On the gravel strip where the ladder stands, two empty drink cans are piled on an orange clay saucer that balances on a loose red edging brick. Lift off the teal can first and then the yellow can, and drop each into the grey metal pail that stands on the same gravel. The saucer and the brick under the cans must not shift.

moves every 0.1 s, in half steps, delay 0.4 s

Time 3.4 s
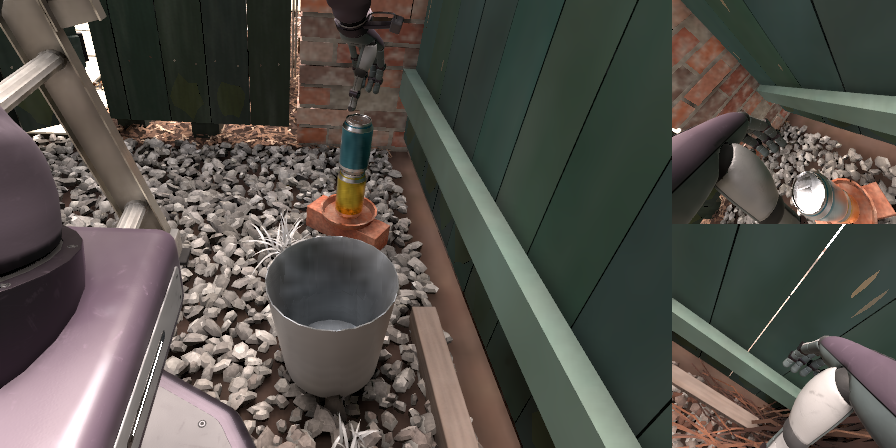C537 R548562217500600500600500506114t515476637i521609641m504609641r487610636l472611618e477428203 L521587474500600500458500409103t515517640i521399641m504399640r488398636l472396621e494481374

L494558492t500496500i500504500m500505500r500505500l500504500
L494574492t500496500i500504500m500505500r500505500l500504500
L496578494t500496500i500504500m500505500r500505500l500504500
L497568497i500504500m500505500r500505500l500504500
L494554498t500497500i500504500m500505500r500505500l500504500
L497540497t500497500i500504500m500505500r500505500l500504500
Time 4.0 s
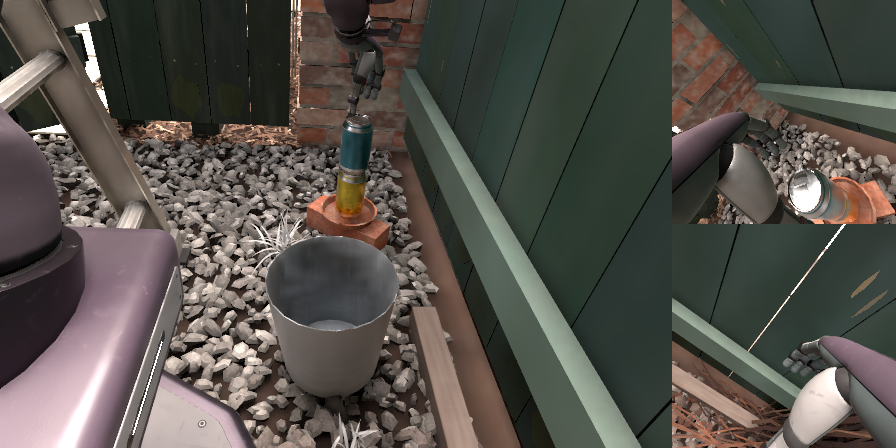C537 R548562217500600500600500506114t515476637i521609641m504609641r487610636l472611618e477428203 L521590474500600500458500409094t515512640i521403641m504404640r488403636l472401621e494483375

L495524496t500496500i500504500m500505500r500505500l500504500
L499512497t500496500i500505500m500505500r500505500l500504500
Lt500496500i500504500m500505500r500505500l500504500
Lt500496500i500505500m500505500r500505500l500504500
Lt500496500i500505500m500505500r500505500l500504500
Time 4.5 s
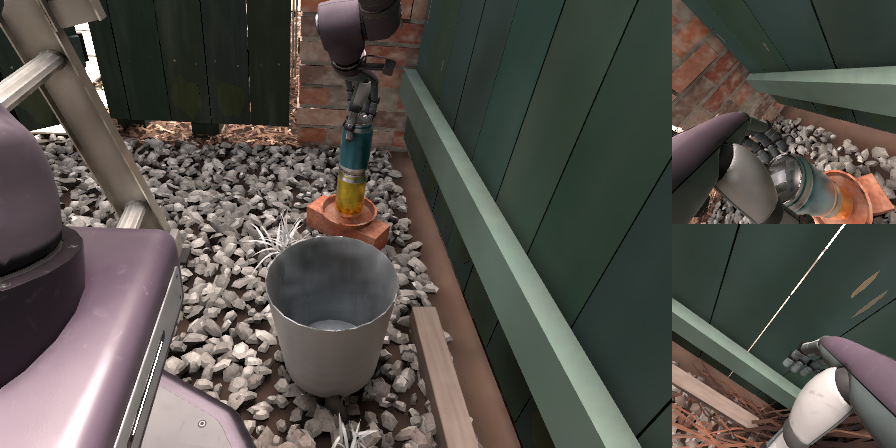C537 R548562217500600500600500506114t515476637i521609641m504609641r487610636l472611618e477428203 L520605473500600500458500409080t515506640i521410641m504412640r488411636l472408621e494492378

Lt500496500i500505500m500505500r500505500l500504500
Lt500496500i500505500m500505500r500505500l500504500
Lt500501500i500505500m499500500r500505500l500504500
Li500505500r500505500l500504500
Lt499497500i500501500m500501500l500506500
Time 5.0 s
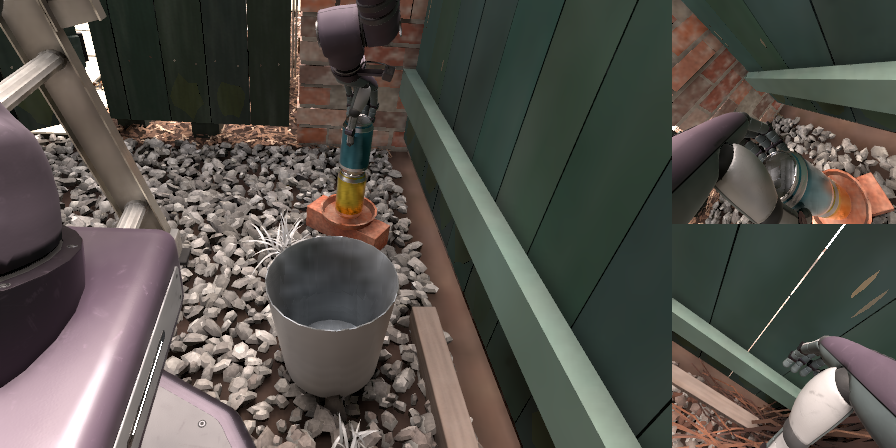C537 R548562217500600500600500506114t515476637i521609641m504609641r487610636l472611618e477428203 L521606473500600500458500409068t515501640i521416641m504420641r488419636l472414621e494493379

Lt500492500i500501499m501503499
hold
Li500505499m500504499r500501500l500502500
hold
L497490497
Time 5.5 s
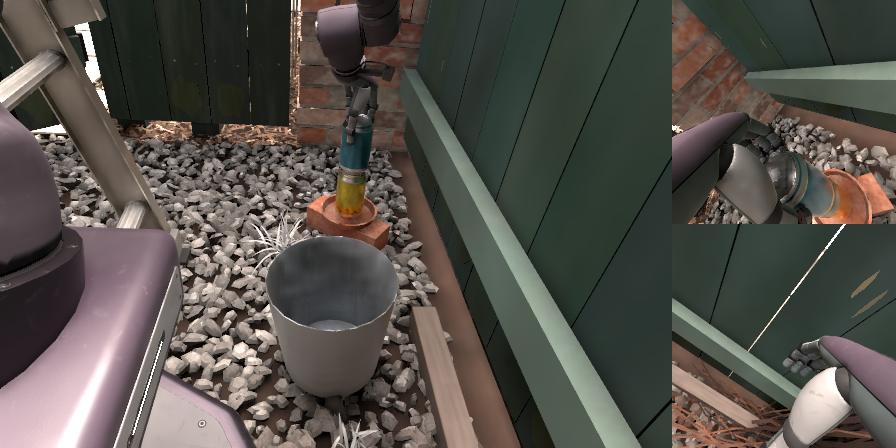C537 R548562217500600500600500506114t515476637i521609641m504609641r487610636l472611618e477428203 L521606473500600500458500409062t515500640i521423641m503422641r488427636l472422621e494493379

L497476497
L495458485
L493442466
L489440435
L484448406
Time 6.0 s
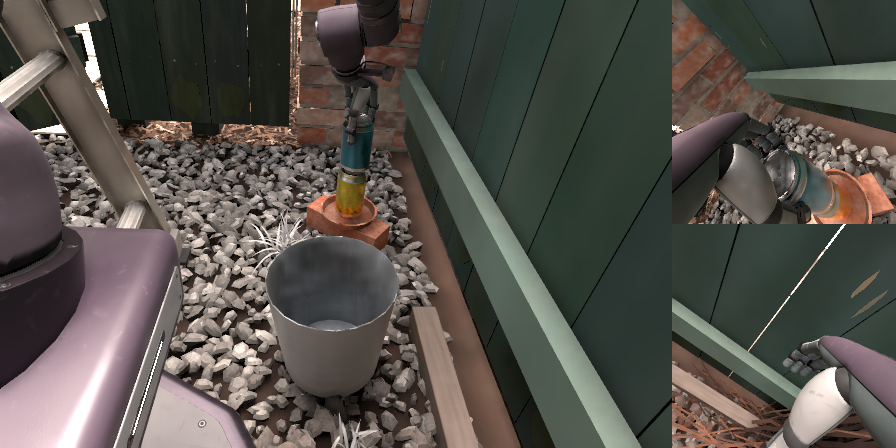C537 R548562217500600500600500506114t515476637i521609641m504609641r487610636l472611618e477428203 L521606473500600500458500409060t516497640i521422640m504423640r488428636l472426621e494493378

L482462383
L479476372
L479484366
L479490366
L480494364e472452482
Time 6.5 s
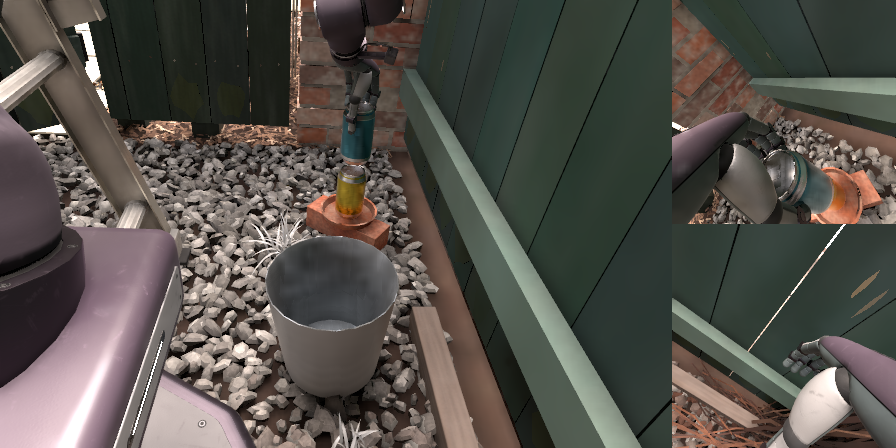C537 R548562217500600500600500506114t515476637i521609641m504609641r487610636l472611618e477428203 L520596465500600500458500409060t516497640i521422640m504423640r488428636l472426621e493478374

L479498366e470462488
L477500365e474470489
L478502363
L478504363
L480504364
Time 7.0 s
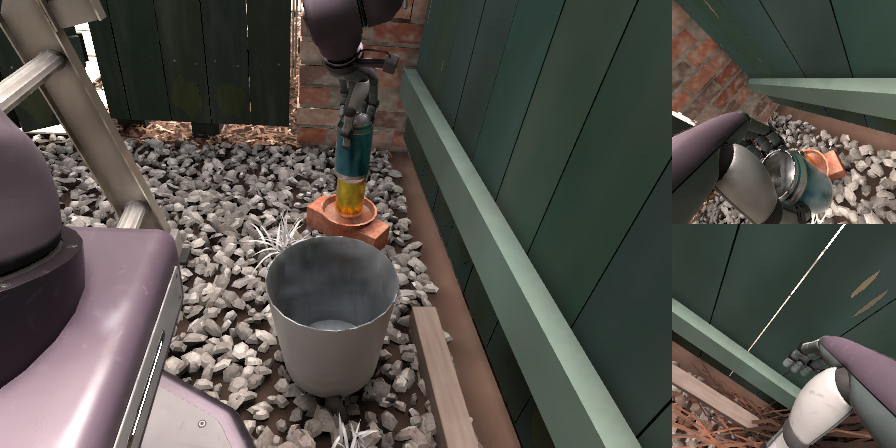C537 R548562217500600500600500506114t515476637i521609641m504609641r487610636l472611618e477428203 L517592441500600501458501409060t516497640i521422640m504423640r488428636l472426621e484459367

L479504366
L480502368
L482502377
L483502392
L486502413
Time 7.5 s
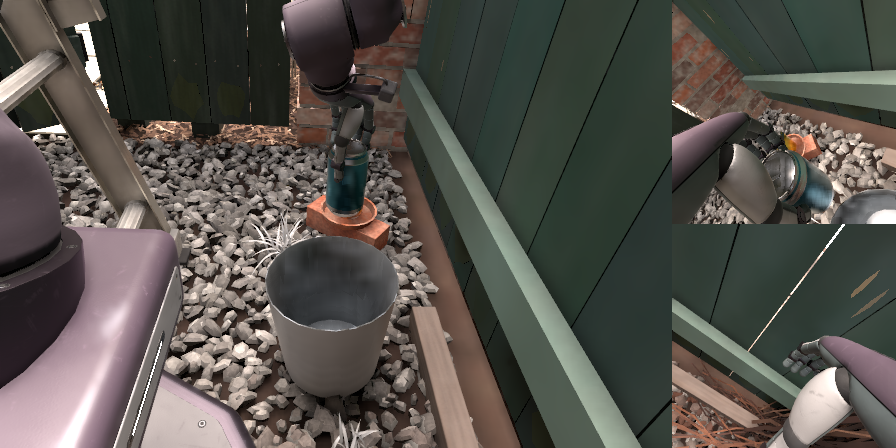C537 R548562217500600500600500506114t515476637i521609641m504609641r487610636l472611618e477428203 L512592410500600501458500409060t516497640i521422640m504423640r488428636l472426621e477450362

L491502435
L493502459
L495502477
L497500490
hold
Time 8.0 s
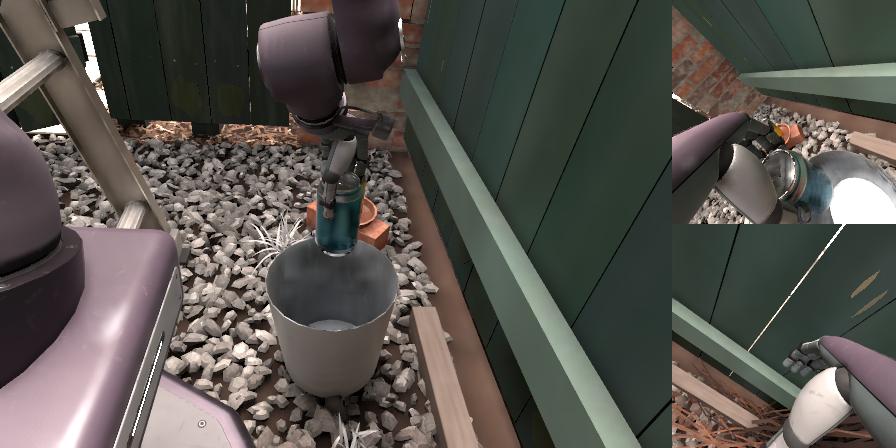C537 R548562217500600500600500506114t515476637i521609641m504609641r487610636l472611618e477428203 L509592385500600500458500409060t516497640i521422640m504423640r488428636l472426621e478447358

hold
hold
hold
hold
L501502498
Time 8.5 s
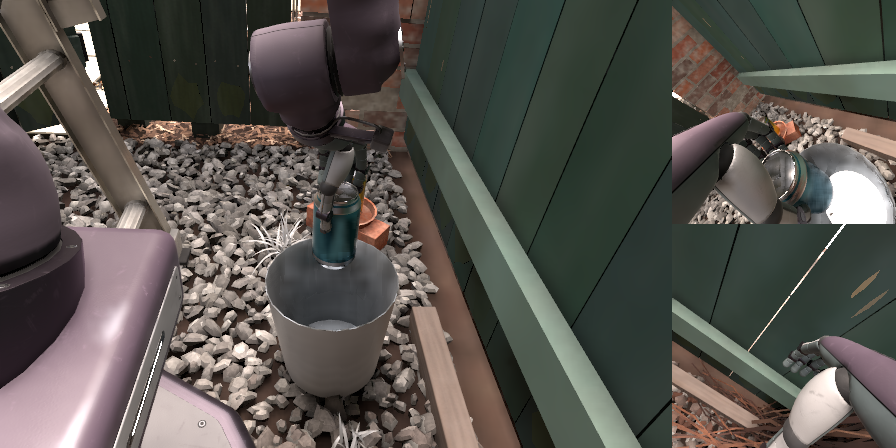C537 R548562217500600500600500506114t515476637i521609641m504609641r487610636l472611618e477428203 L508592380500600500458500409060t516497640i521422640m504423640r488428636l472426621e479447357

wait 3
L492518497
L486540497
L475574493e554582551
L471602492
L470624494
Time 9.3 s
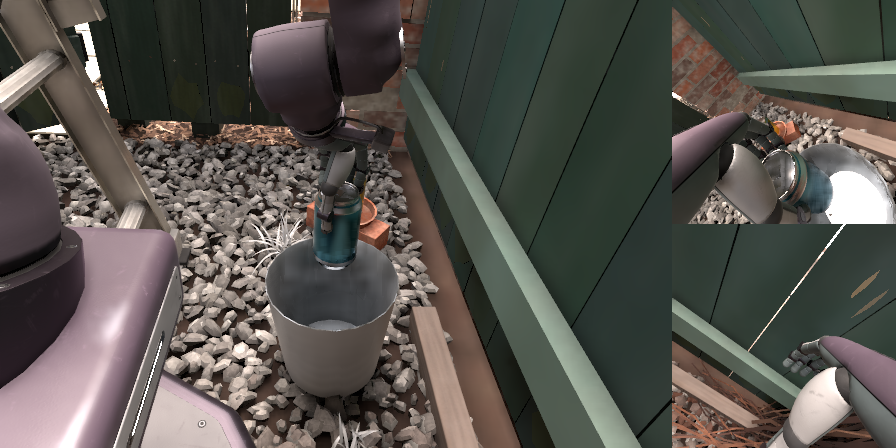C537 R548562217500600500600500506114t515476637i521609641m504609641r487610636l472611618e477428203 L509593380500600500458500409060t516497640i521422640m504423640r488428636l472426621e479447357

L477634494
L487634495
L493628495
L496612499
L498594499e524612523
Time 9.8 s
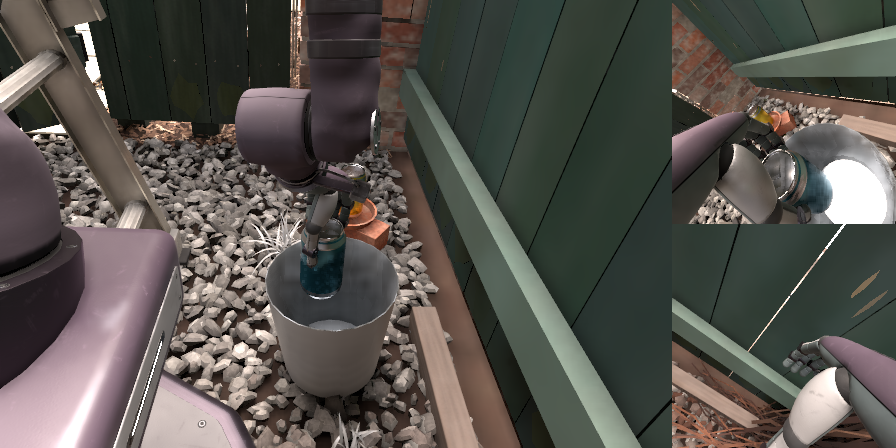C537 R548562217500600500600500506114t515476637i521609641m504609641r487610636l472611618e477428203 L504608379499600500458500409060t516497640i521422640m504423640r488428636l472426621e488462366

L498570499
L498550499
L498528499
hold
L500504500
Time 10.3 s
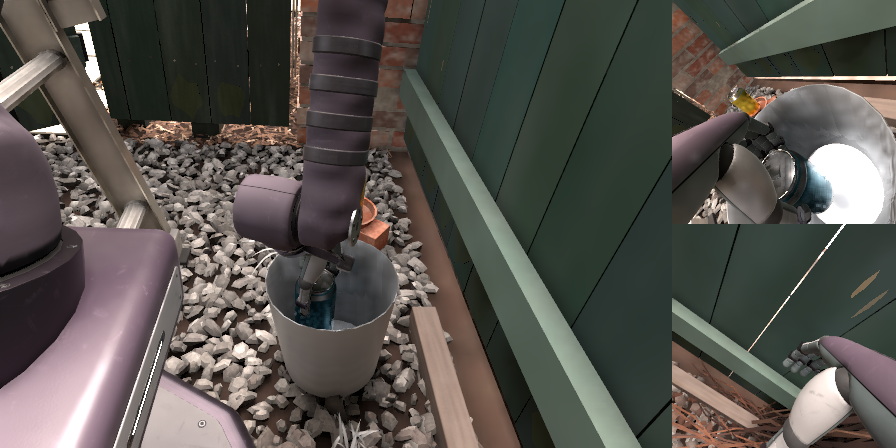C537 R548562217500600500600500506114t515476637i521609641m504609641r487610636l472611618e477428203 L503635379500600500458500409060t516497640i521422640m504423640r488428636l472426621e498489374

hold
hold
hold
L498498499t500498500i500502500m500502500
L498496499t501500500i500500501m500501500
L498492499t500502500i500498500m500498500r500498500l500498500
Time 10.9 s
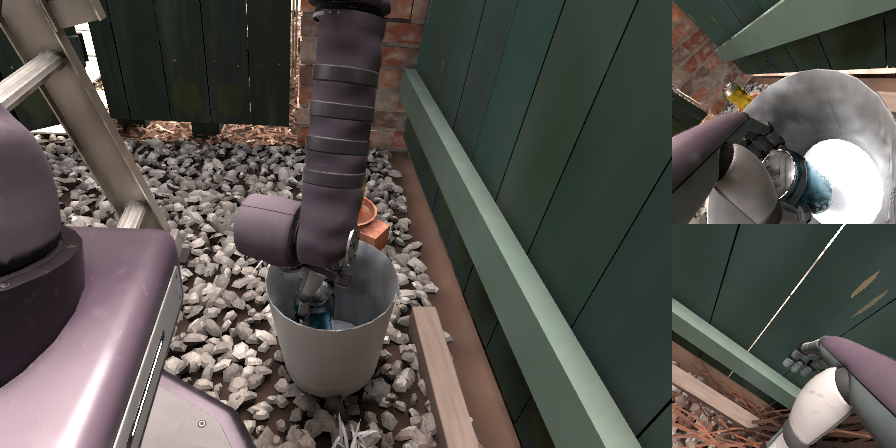C537 R548562217500600500600500506114t515476637i521609641m504609641r487610636l472611618e477428203 L503640379500600500458500409060t516497640i521422640m504423640r488428636l472426621e499496375

L500488500t500504500i500496500m500496500r500495500l500495500
L502474501t499510499i500490499m500489499r500485500l500483500
L503456499t499519499i500479500m500479500r500474500l500473500
L504426499t499515499i500483500m500482500r500477500l500480500
L508400503
L512382515t500501500l500497499
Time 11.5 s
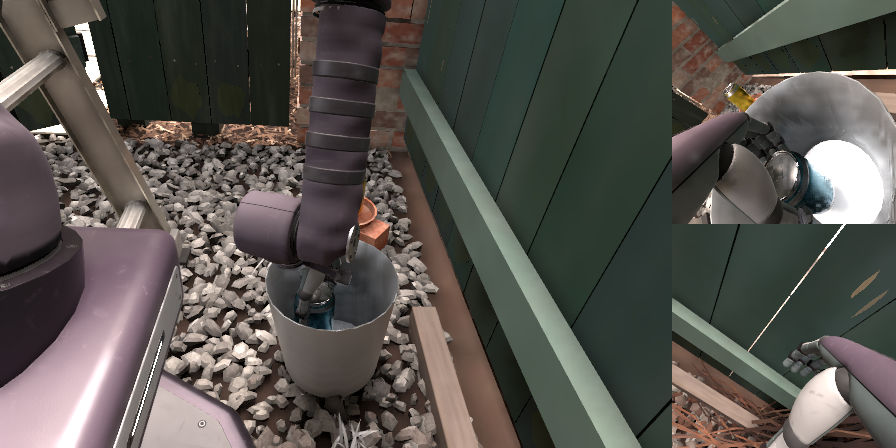C537 R548562217500600500600500506114t515476637i521609641m504609641r487610636l472611618e477428203 L503638379500600500458500409067t516501640i521418641m504419641r488425636l472422621e499495375

L515380531
L518402564
L522430595e452436492
L523464622
L523488633
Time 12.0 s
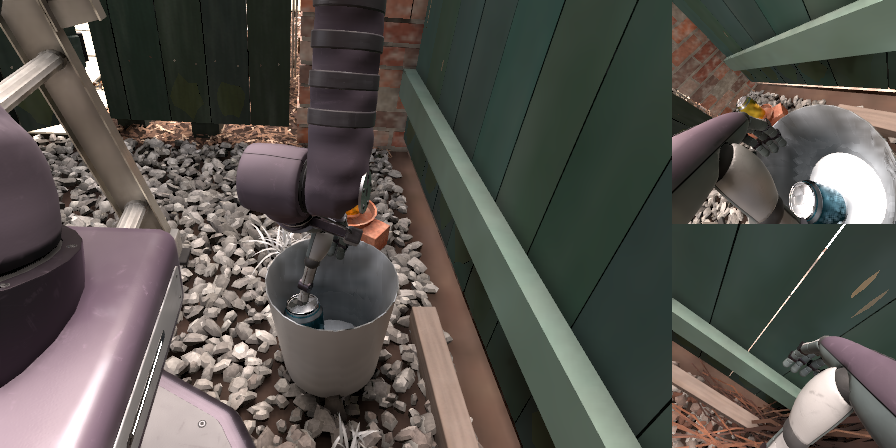C537 R548562217500600500600500506114t515476637i521609641m504609641r487610636l472611618e477428203 L505621380500600500458500409103t515518639i521399641m504399641r488399636l472397621e495478372

L520504636
L522512637
L520514636
L520516636
L520514636
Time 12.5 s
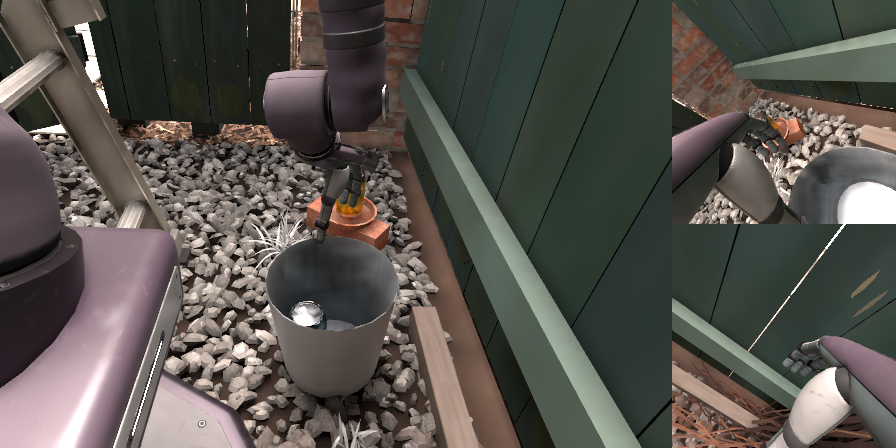C537 R548562217500600500600500506114t515476637i521609641m504609641r487610636l472611618e477428203 L509610402500600500458499409103t515517640i521399641m504399641r488399636l472396620e485463369

L520516636
L520516636
L520516636
L519514634
L520514630
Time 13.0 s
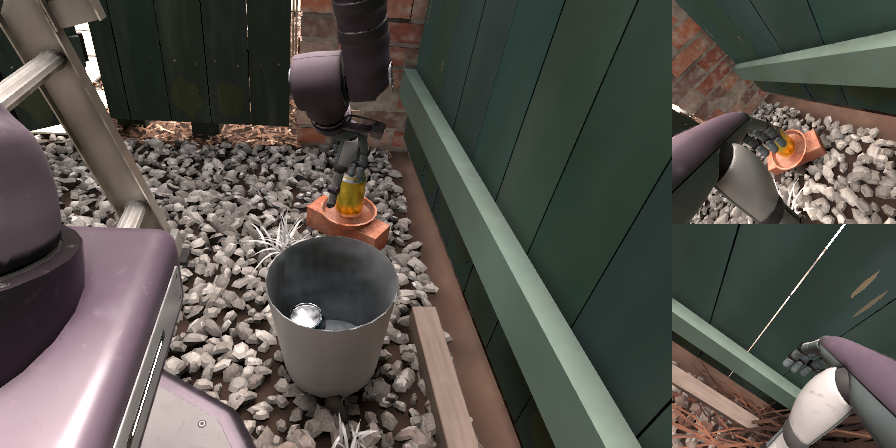C537 R548562217500600500600500506114t515476637i521609641m504609641r487610636l472611618e477428203 L514613431500600499458499409103t515517640i521399641m504399641r488399636l472396620e486471374

L518512619
L515510603
L511506576
L507504553
L503502529
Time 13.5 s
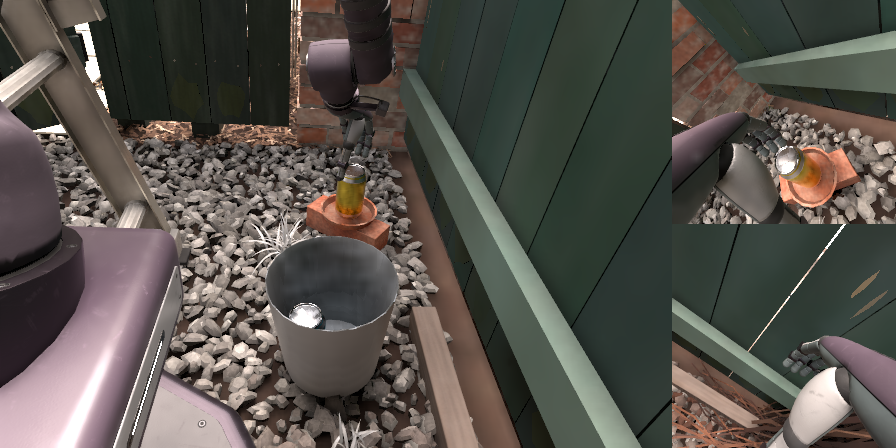C537 R548562217500600500600500506114t515476637i521609641m504609641r487610636l472611618e477428203 L518616459499600499458499409103t515517640i521399641m504399641r488399636l472396620e490486379

hold
hold
hold
hold
hold
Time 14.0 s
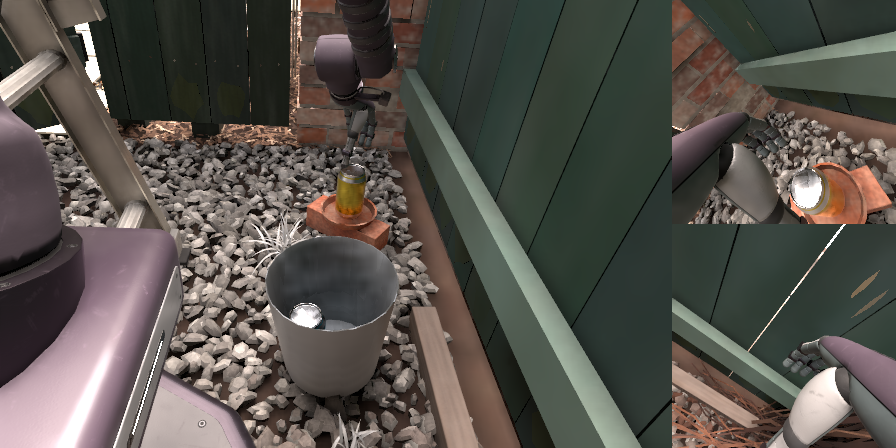C537 R548562217500600500600500506114t515476637i521609641m504609641r487610636l472611618e477428203 L521618473500600499458499409103t515517640i521399641m504399641r488399636l472396620e492501382

hold
L496498499
L494498498
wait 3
L496512499t500495500i500504500m500505500r500505500l500506500
L496530499
L497558497t500495500i500504500m500505500r500505500l500505500
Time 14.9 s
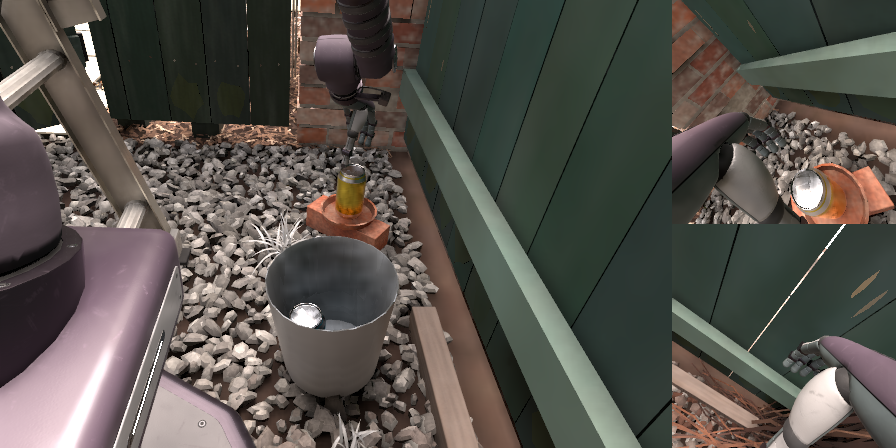C537 R548562217500600500600500506114t515476637i521609641m504609641r487610636l472611618e477428203 L521618473500600500458500409103t515517640i521399641m504399641r488399636l472396620e491501382

L497574497t500495500i500504500m500505500r500505500l500505500
L497576497t500495500i500504500m500505500r500505500l500505500
L497566497t500496500i500505500m500505500r500505500l500505500
L497552497t500496500i500505500m500505500r500505500l500505500
L495538496t500496500i500505500m500505500r500505500l500505500
L495522496t500496500i500505500m500505500r500505500l500505500
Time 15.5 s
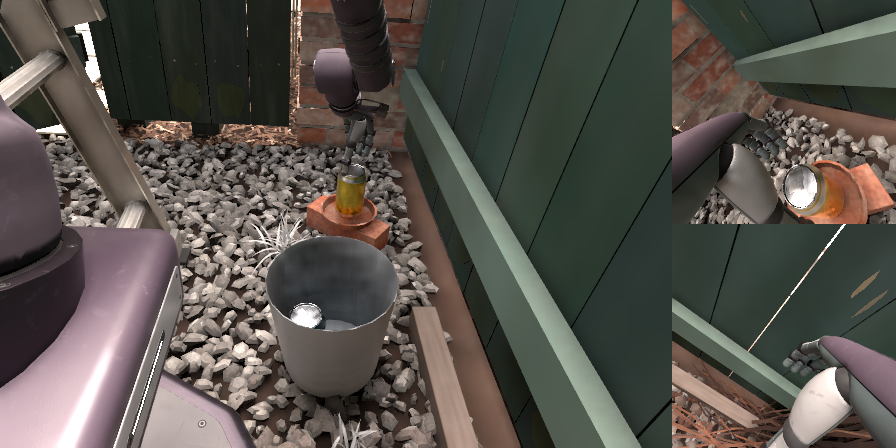C537 R548562217500600500600500506114t515476637i521609641m504609641r487610636l472611618e477428203 L521625473499600500458499409090t515510640i521404641m504406641r488405636l472404621e491508382

Lt500495500i500505500m500505500r500505500l500505500
Lt500496500i500505500m500505500r500505500l500505500
Lt500496500i500505500m500505500r500505500l500505500
Lt500496500i500505500m500505500r500505500l500505500
Li500505500m500505500r500505500l500505500
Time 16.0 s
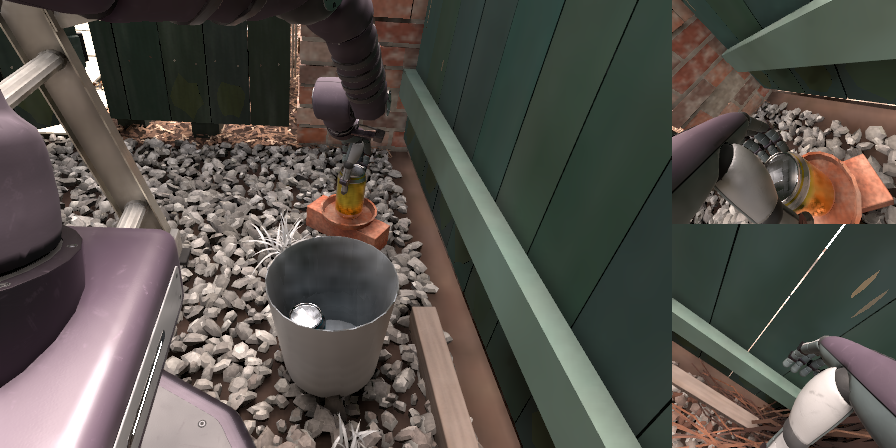C537 R548562217500600500600500506114t515476637i521609641m504609641r487610636l472611618e477428203 L521636473500600500458499409077t515504640i521411641m504413641r488413636l472412621e491519382

Lt500496500i500505500m500505500r500505500l500505500
Lt500501500i500501500m500501500r500505500
Lt500496500i500501499
Lt500494500i500502499
Lt500493500i500503500m500503499r500501500l500501500
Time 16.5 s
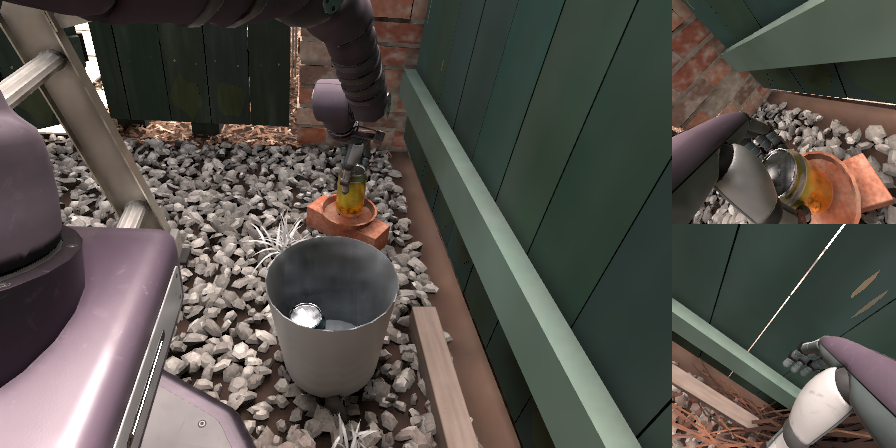C537 R548562217500600500600500506114t515476637i521609641m504609641r487610636l472611618e477428203 L521637473500600500458500409062t515498640i521420641m504421641r488422636l473421621e491520382

Li500505500m500504499r500502500l500502500
Lm500505499
hold
Lm500504499
hold
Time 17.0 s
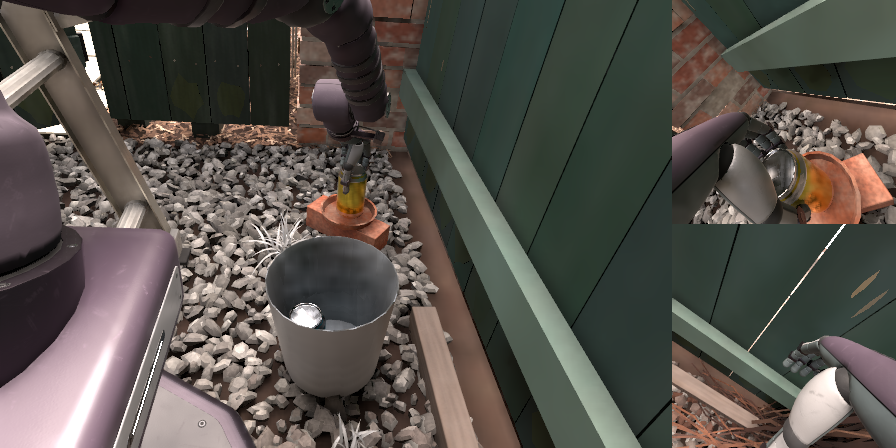C537 R548562217500600500600500506114t515476637i521609641m504609641r487610636l472611618e477428203 L521637473500600500458500409061t516496640i521420640m504421641r488426636l473424621e491520382

L496498499
hold
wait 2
L496482499
L497464497
L498432495
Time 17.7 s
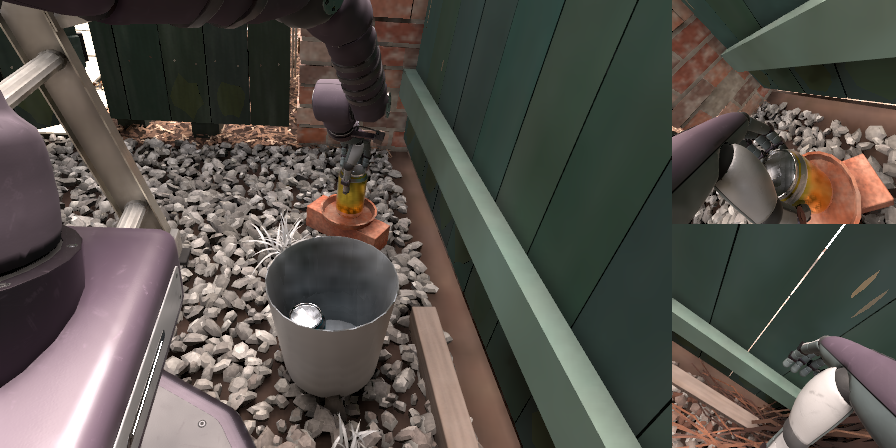C537 R548562217500600500600500506114t515476637i521609641m504609641r487610636l472611618e477428203 L521637473500600500458500409060t516496640i521421641m504422641r488428636l473426621e491520382

L496410488
L495386477
L492376461t498495499
L491378440
L488388419
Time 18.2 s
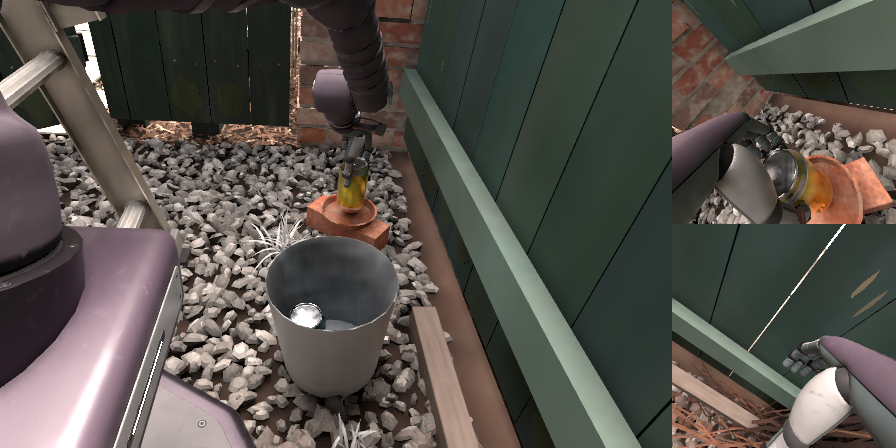C537 R548562217500600500600500506114t515476637i521609641m504609641r487610636l472611618e477428203 L521631473500600500458500409060t516496640i521421641m504422641r488428636l473426621e491515382

L488406401
L485420385
L485438374
L484454365
L483468361t500496499i499505499m501504499
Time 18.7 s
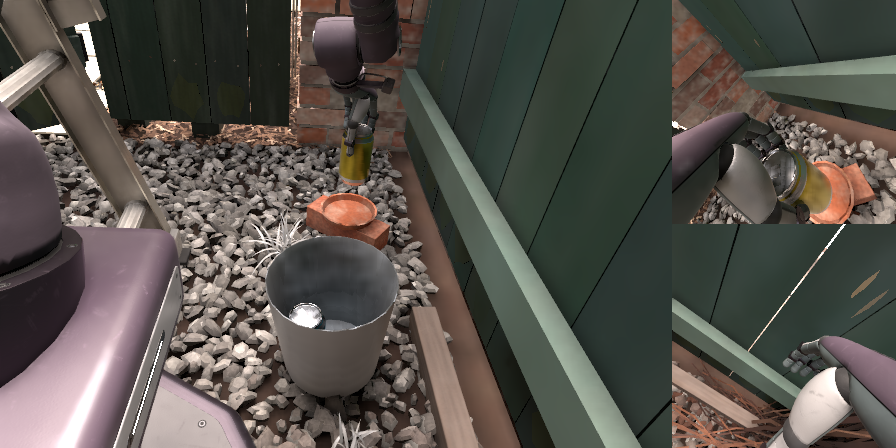C537 R548562217500600500600500506114t515476637i521609641m504609641r487610636l472611618e477428203 L520606463500600501458501409059t515496640i521421641m504422641r488428636l473426621e491486378

L484480359e500450458
L484488359e500460464
L484496359e500470468
L484500357e509478469
L484502357e512484470
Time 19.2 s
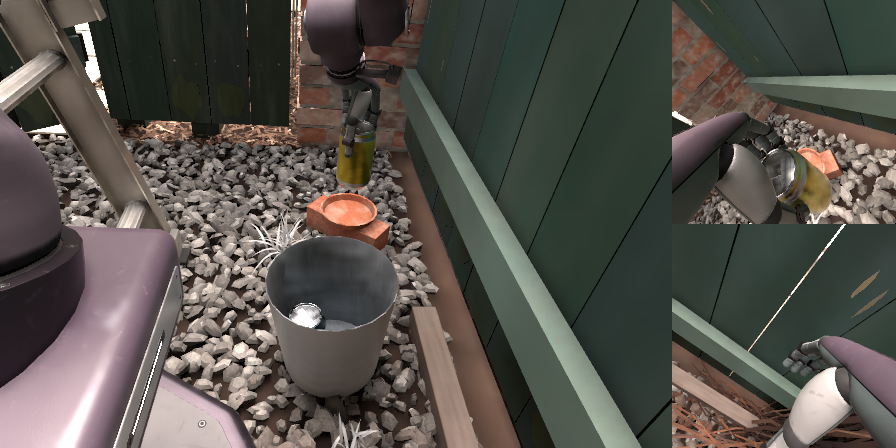C537 R548562217500600500600500506114t515476637i521609641m504609641r487610636l472611618e477428203 L518595439500600501458501409059t515496640i521421641m504422641r488428636l473426621e489463366

L484502359e516488472
L485502361
L485502374
L487502392
L489502418
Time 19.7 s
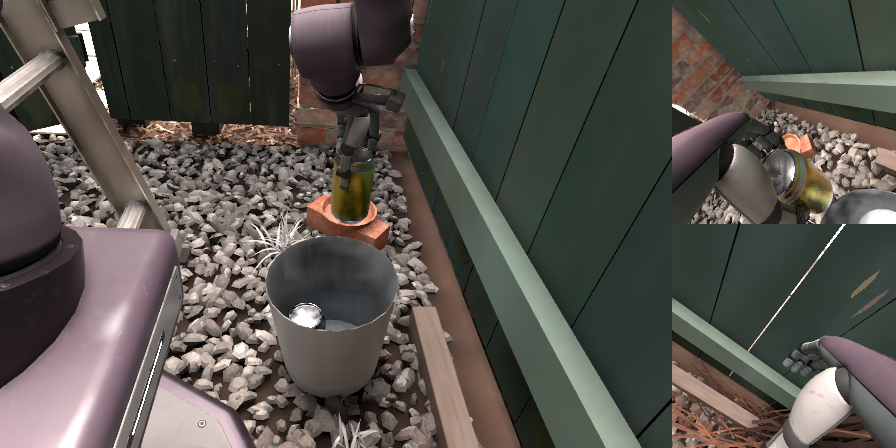C537 R548562217500600500600500506114t515476637i521609641m504609641r487610636l472611618e477428203 L515594407500600500458501409059t515496640i521421641m504422641r488428636l473426621e486452358

L493502440
L495502466
hold
L499500496
hold
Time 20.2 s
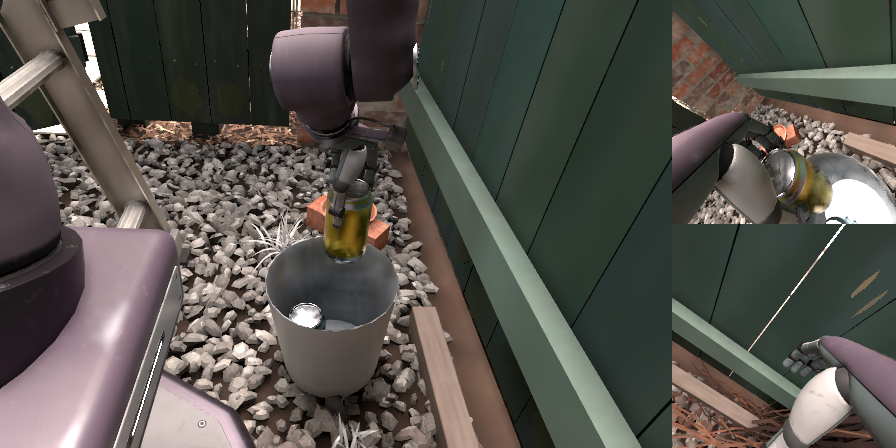C537 R548562217500600500600500506114t515476637i521609641m504609641r487610636l472611618e477428203 L513594384500600500458500409059t515496640i521421641m504422641r488428636l473426621e487448352

Lt501496500
hold
L502508494
L508524488
L516550478
L525578471
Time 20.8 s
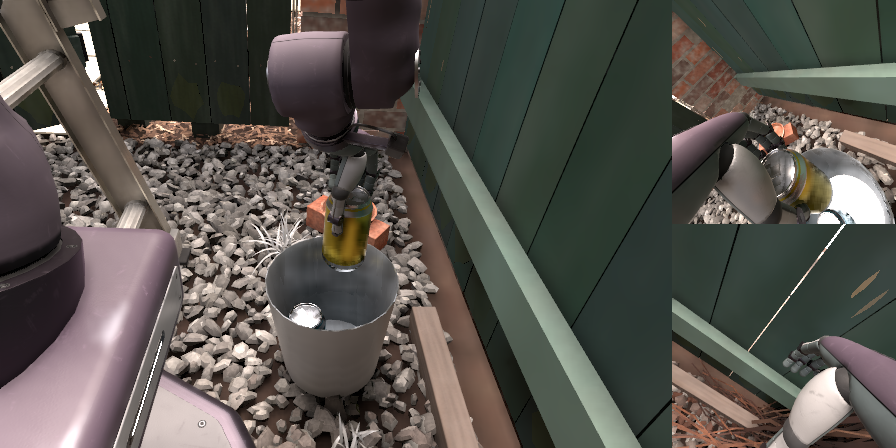C537 R548562217500600500600500506114t515476637i521609641m504609641r487610636l472611618e477428203 L512594381500600500458500409059t515496640i521421641m504422641r488428636l473426621e488448351

L528604468
L526622469
L519630477
L509628486
L503618492t498496500
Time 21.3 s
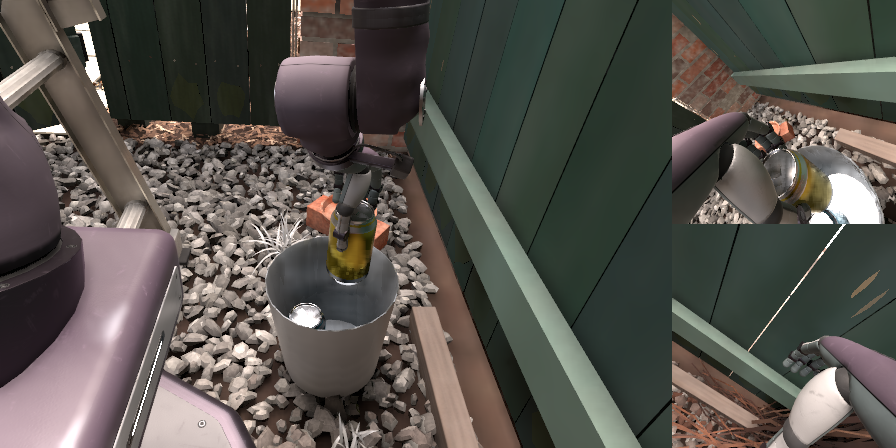C537 R548562217500600500600500506114t515476637i521609641m504609641r487610636l472611618e477428203 L514599379500600500458500409060t516496640i521421641m504422641r488428636l473426621e495454352

L501602496
L498580499
L500558500e511574517
L498536499t500495499i500504500m500503500e507550511
hold
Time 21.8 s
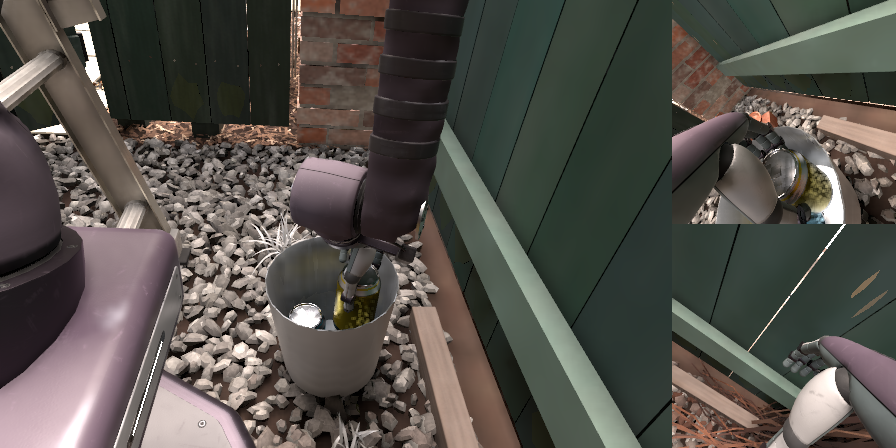C537 R548562217500600500600500506114t515476637i521609641m504609641r487610636l472611618e477428203 L519627374499600500458499409060t516496640i521421641m504422641r488428636l473426621e511480355

hold
L498502499
hold
hold
hold
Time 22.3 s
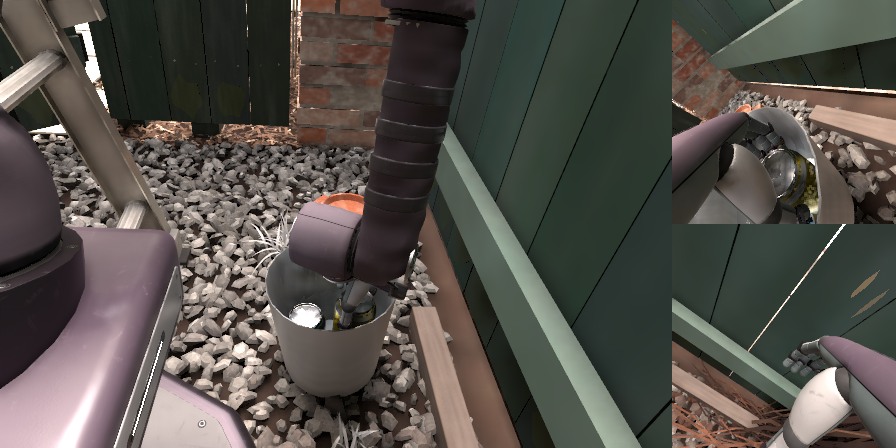C537 R548562217500600500600500506114t515476637i521609641m504609641r487610636l472611618e477428203 L519639374500600500458500409060t515496640i521421641m504422641r488428636l473426621e514493358

L498498499t500497500i500504500
L498496499t500499500i500501500m500501500
L498492499t500501500i500499500m500499500r500499500l500499500
L500488500t500503500i500496500m500496500r500496500l500496500
L500474500t500505500i500495500m500495500r500494500l500494500
L500458500t500516499i500484499m500485499r500480500l500478500
L500428500t500517499i500484499m500482499r500480501l500476500
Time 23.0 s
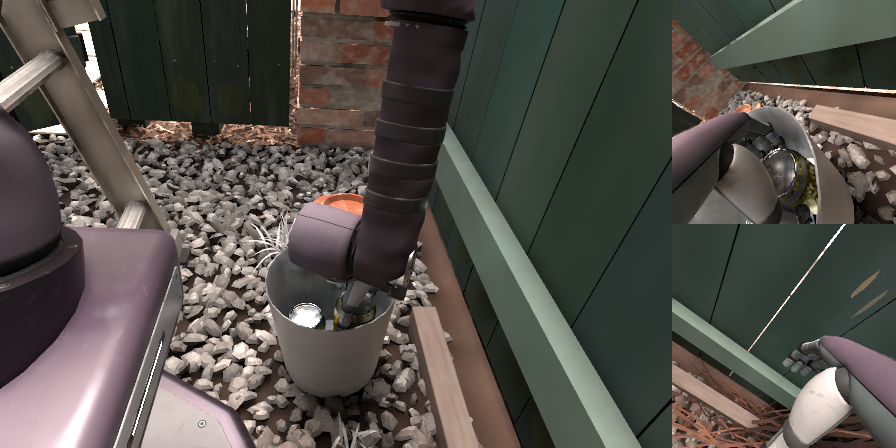C537 R548562217500600500600500506114t515476637i521609641m504609641r487610636l472611618e477428203 L519639374500600500458500409061t515496640i521420641m504421641r488428636l473426621e514493358

L498402499m500487499r500482500l500482499
L498378499t500504500r500490499
L498368499m500499500
L499366497
L499368497
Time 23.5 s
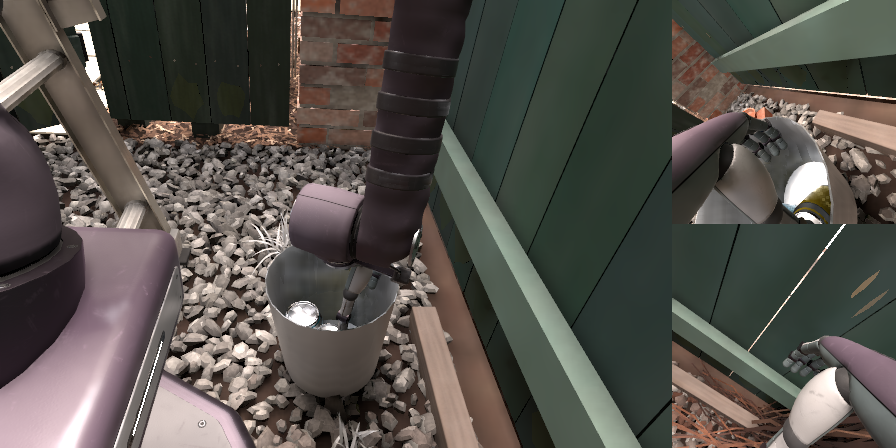C537 R548562217500600500600500506114t515476637i521609641m504609641r487610636l472611618e477428203 L519630374500600500458500409096t515514639i521403640m504403640r488407637l472400621e513486357

L499380497e424398474
L499398497
L499422497
L498446499
L498470499
